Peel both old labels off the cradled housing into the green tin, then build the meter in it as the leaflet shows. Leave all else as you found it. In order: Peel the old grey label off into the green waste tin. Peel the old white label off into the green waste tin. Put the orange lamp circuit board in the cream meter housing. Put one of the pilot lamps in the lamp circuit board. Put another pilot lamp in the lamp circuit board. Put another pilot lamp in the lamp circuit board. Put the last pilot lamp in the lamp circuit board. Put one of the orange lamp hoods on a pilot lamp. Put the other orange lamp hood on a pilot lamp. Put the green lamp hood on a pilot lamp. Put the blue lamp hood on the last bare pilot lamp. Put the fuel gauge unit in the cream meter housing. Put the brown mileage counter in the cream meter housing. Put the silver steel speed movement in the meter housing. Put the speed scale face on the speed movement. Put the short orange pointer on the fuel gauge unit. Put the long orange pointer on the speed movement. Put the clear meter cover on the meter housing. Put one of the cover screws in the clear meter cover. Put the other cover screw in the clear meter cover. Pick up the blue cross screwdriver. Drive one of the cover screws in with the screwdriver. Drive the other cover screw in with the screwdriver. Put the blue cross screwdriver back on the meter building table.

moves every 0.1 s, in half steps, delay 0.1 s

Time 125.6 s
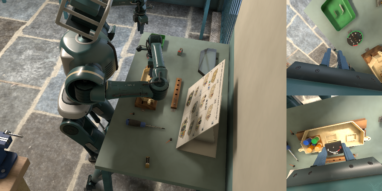C547 R518785559500600499515501599047e519736487 L499779640500600500545500411022e429743660

R515516568503504499500
R510528540
R506530517
R504522505500500500500
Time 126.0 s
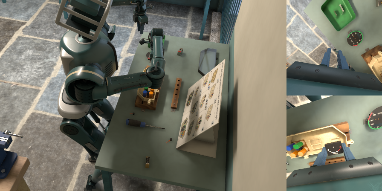C547 R520788571500600499517501598047e517737496 L499779640500600500545500411022e429743660

R500512500
hold
hold
hold
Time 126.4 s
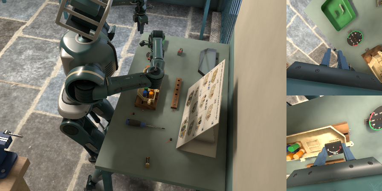C547 R521792572500600499517501598047e516739497 L499779640500600500545500411022e429743660

hold
R503502499
R503506499500502500500
R503508499
R503508499500502500500
